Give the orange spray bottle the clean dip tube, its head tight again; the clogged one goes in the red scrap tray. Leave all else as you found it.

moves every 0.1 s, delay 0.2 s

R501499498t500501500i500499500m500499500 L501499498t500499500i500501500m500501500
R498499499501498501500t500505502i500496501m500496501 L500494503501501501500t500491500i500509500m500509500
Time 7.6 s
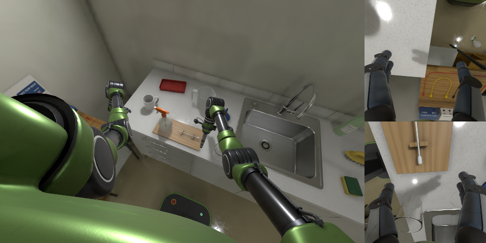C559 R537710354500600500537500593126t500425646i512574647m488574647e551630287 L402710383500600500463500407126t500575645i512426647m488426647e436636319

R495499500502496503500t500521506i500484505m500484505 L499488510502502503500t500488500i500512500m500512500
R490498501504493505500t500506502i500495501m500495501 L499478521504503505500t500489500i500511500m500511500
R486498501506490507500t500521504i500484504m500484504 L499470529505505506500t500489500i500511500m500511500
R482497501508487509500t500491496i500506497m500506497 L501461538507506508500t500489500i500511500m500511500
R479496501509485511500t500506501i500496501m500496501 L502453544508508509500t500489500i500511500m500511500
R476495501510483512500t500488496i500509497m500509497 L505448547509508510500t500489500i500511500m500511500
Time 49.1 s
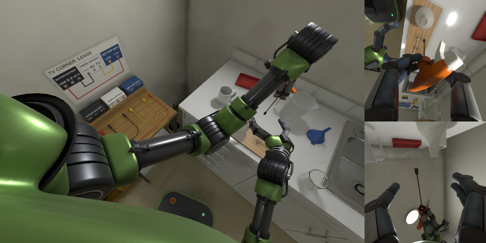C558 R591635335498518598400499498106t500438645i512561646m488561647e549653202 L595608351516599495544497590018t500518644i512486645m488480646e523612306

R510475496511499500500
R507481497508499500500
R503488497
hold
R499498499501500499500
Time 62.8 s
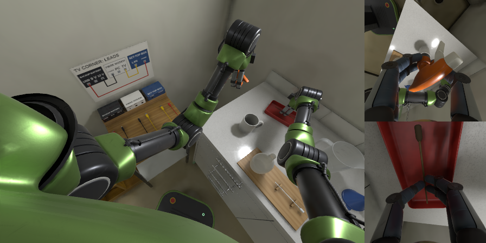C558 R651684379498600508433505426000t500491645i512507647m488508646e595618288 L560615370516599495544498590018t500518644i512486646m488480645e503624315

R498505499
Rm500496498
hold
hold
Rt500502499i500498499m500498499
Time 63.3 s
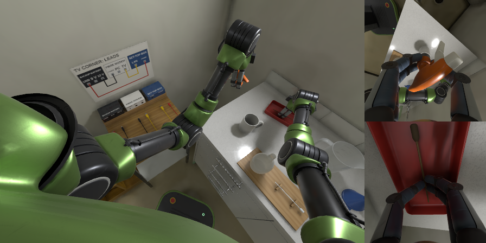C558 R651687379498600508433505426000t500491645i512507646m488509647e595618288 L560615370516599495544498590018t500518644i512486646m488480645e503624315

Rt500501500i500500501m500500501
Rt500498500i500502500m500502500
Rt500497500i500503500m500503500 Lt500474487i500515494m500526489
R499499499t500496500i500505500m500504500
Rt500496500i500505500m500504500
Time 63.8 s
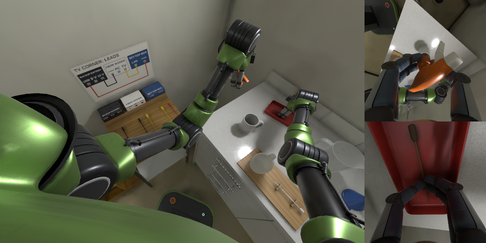C558 R651687379498600508433505426002t500489645i512507646m488510647e595618288 L560615370516599495544498590018t500518644i512486646m488480645e503624315

Rt500498500i500506501
Rm500502500
R498498498i500504501
R498497498
R498494499
R498489499
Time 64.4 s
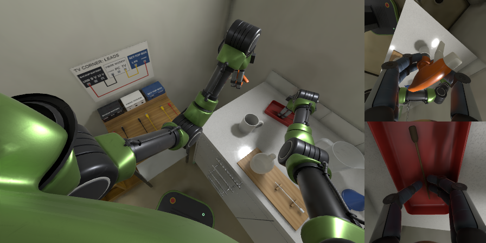C558 R651687380498600508433505426011t500486645i512512646m488514647e595617288 L560615370516599495544498590018t500517644i512485646m488480646e503624315

R498483499m500501500
R498479498t500499500i500499500
R499472498
R499464499i500499500m500500499
R499453499
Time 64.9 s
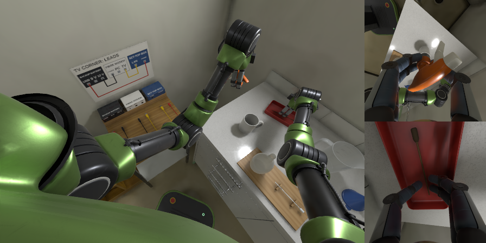C559 R651683379498600508432505426012t500486645i512515647m488515647e595619287 L560615370516599495544498590018t500517644i512485646m488480646e503624315

R499443499m500499500
R496435496i500501500
R492430491500501499500
R481439479500502499500
R468458464500503498500
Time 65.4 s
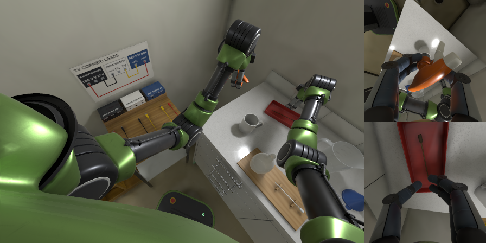C559 R651663379499600509432506426012t500485645i512514647m488514647e595619287 L560615370516599495544498590018t500517644i512485646m488480646e503624315

R457478450500503497500
R452492442500504496500
R450498440500504496500
R450501440500504496500
R452502442500504497500
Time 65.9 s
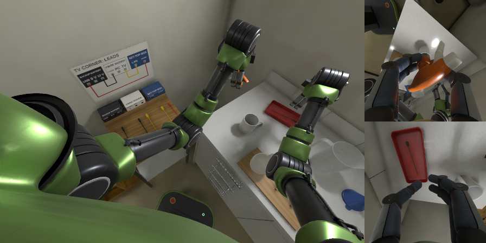C559 R638646364503599510430509429013t500485645i512515647m488514647e587631279 L560615370516599495544498590018t500517644i512485646m488480646e503624315

R454502445500504497500
R458502450500504497500
R462501456500503497500
R468501462500503498500
R473501467499502498500
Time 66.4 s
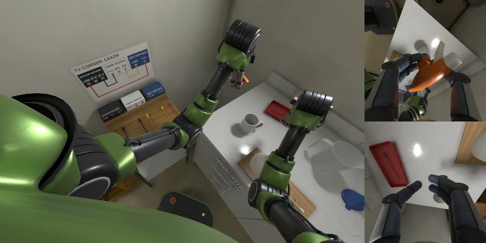C558 R619646341509599511427515434013t500485645i512515647m488514647e573647260 L560615370516599495544498590018t500517644i512485646m488480646e503624315

R478501474 Lt500475488i500516493
R483501479499501499500
R488500486
R493500492500501500500
hold
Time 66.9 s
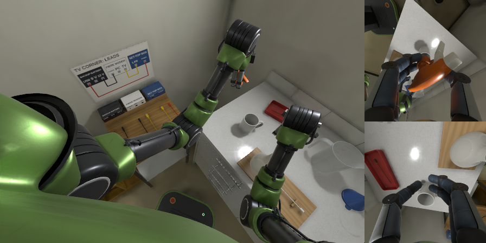C558 R608646327513599511425517436013t500485645i512515647m488514647e565652249 L560615371516599495544498590018t500517644i512485646m488480646e503624316

hold
hold
hold
B499500499
B491500490
B477501475
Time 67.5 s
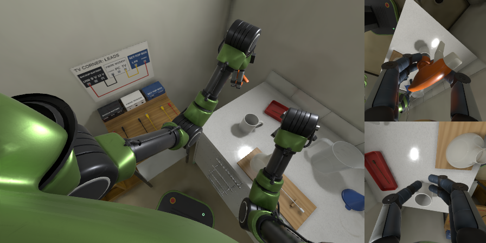C558 R607647326513599511425517436013t500485645i512515647m488514647e564652247 L560615370516599495544498590018t500517644i512485646m488480646e503624316

B461501459
B450502447
B445502442
B447503444
B456502454
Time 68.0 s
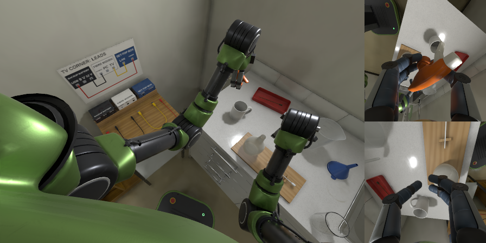C559 R606646324513599511425517436013t500485645i512515647m488514647e564652250 L559615369516599495544498590018t500517644i512485646m488480646e501624317

B471501468
B488500485
hold
hold
hold
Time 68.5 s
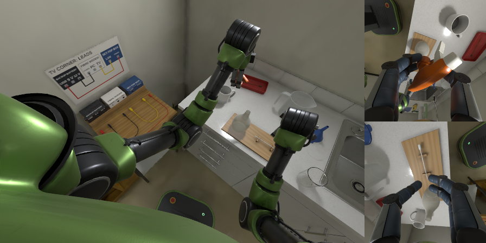C558 R607646327513598512425517437013t500485645i512515647m488514647e566652250 L560614372516599495544497590018t500517644i512485646m488480646e504624318

hold
hold
hold
hold
hold
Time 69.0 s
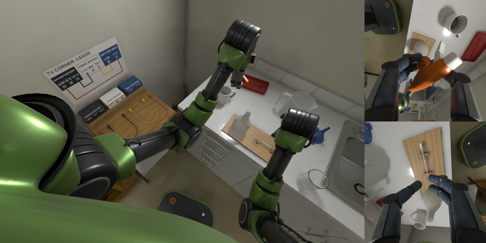C558 R606646325513599511425517437013t500485645i512515647m488514647e564652248 L560614370516599495544497590018t500517644i512485646m488480646e503624316

hold
hold
hold
hold
R500508500500498500500t500498500i500502500m500503500
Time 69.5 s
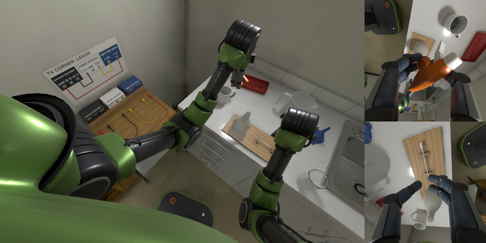C559 R607647325513599511425517436013t500485645i512515647m488514647e564652247 L560615370516599495544498590018t500517644i512485646m488480646e503624315

R502518502500497500500
R503532503500495500500t500498500m500502500
R504540503500493500500
R504545503501492500500
R505545503501493499500
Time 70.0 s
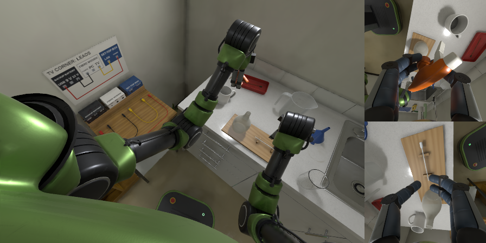C558 R608654326512599511427517433016t500483645i512516647m488516647e564653244 L560615370516599495544498590018t500517644i512485646m488480646e503624315

R505543503501494499500
R504540504
R503536504501497500500
R503532504
R502527502
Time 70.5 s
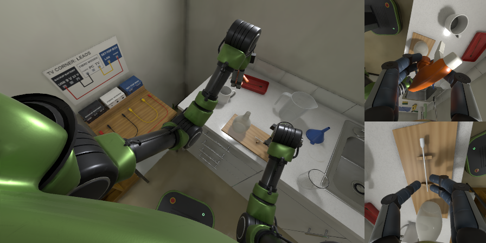C558 R610672329512599513434517427017t500483645i512516647m488516647e561655236 L560615371516599495544498590018t500517644i512485646m488480646e503624316

R502522502500499500500
R501517501
R501512501
R500507500
hold
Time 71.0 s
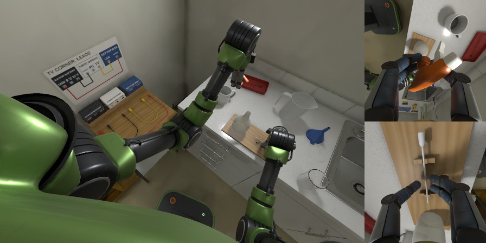C558 R611683330511599513435517426017t500483645i512516647m488516647e560655233 L560615371516599495544498590018t500517644i512485646m488480646e503624316

hold
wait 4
R498499499t500505500i500495500m500494500
R498498498
Ri500495500
Rt500505500i500495500m500494500
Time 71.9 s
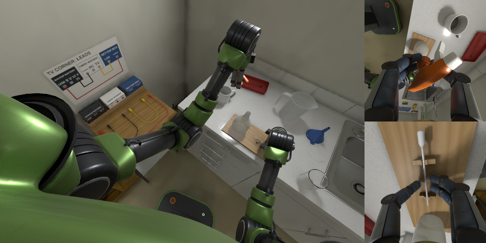C558 R611685330511599513435517426016t500483645i512516647m488516647e560655233 L560615371516599495544498590018t500517644i512485646m488480646e503624316

Rt500505500i500495500m500494500
Rt500505500i500495500m500494500
Rt500503500i500495500
Rt500502499i500498499m500497498
Rt500504497i500497498m500495497
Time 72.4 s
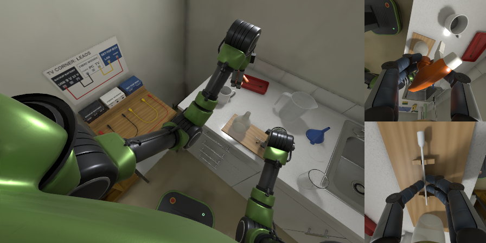C558 R611684330511599513435517426001t500490646i512509647m488508648e560655233 L560615371516599495544498590018t500517644i512485646m488480646e503624316

Rt500505497 Li500517492
Rt500506498i500496499
Rm500495499
hold
R499498499
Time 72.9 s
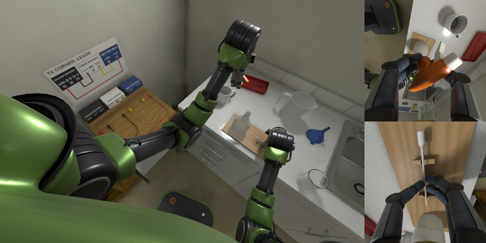C558 R611684330511599513435517426000t500491645i512508647m488507647e560655233 L560615371516599495544498590018t500518644i512486646m488480646e503624316

R499492499 L501500496
R499484499 L504501493
R498472499502501501500 L508502488
R496463499506503502500 L510503484
R493462499513506505500 L513504480
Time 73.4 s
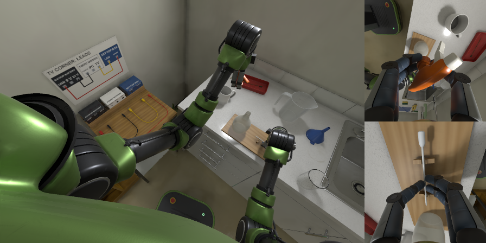C558 R611682329511599513435517426000t500491646i512508647m488507648e560655233 L560615370516599495544498590018t500518644i512486646m488480646e503624315

R490467498519509509500 L516505477
R487472498524511511500 L519506474
R486475497526512512500 L521506471
R486477498527512512500 L522507470
R486479498527512512500 L522507469
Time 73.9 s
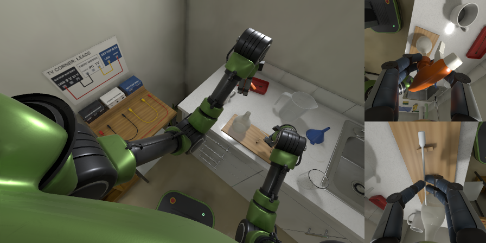C558 R608668330505595532427525437000t500491646i512508647m488507648e559655229 L567617362516599495544498590018t500518644i512486646m488480646e506626310

R486482499527511512500 L522508469
R486485499527512512500 L522508470
R485489499527512512500 L522510471
R485493498527512512500 L521512472501500500500
R485497499527512511500 L518515474
